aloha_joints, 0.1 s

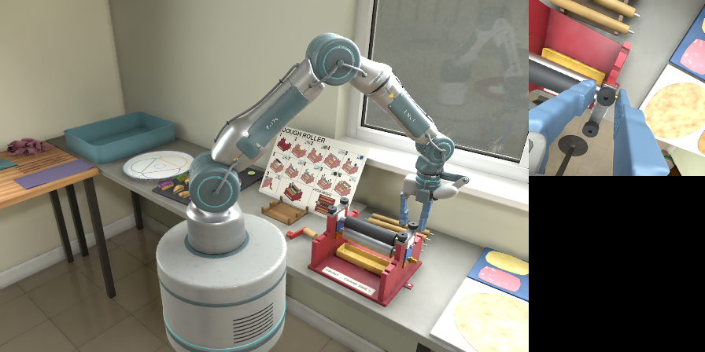R joints 113 39 95 0 46 131, -199 -538 189, 0 0 -100, -90 -43 0, 34. Torso joints 253. Base. Camera -828 380 838, 77 -48 -43, -53 -85 0
[1.974, 0.675, 1.664, 0.000, 0.801, 2.290, 0.38, 0.253, 0.000, 0.000, 0.000]

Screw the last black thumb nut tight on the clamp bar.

[1.962, 0.684, 1.649, 0.000, 0.809, 1.822, 0.38, 0.253, 0.000, 0.000, 0.000]
